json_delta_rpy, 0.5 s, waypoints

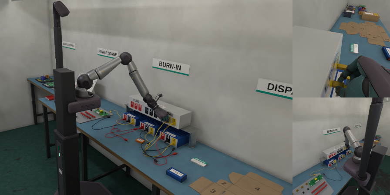R 564 -382 176, 50 -4 -86, -9 -100 0, 0, tips 13 39 123, 16 60 125, 7 45 63, -10 43 56, -22 42 51. Base. Camera -726 -1517 887, 65 70 -29, 74 -67 5

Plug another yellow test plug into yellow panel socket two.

{"arm": {"position": {"x": -0.2, "y": 2.8, "z": 0.0}, "rotation": {"roll": 0.1, "pitch": -0.3, "yaw": 0.9}, "thumb": {"thumb_x": 0.3, "thumb_y": -2.1, "thumb_z": 0.0}, "index": {"index_x": -0.1, "index_y": 2.4, "index_z": 0.2}, "middle": {"middle_x": 0.0, "middle_y": 0.1, "middle_z": 0.0}, "ring": {"ring_x": -0.1, "ring_y": 0.2, "ring_z": -0.2}, "little": {"little_x": 0.4, "little_y": 0.0, "little_z": -0.1}}, "base": {"forward": 0.3, "left": 0.0, "turn_left": 0.0}}
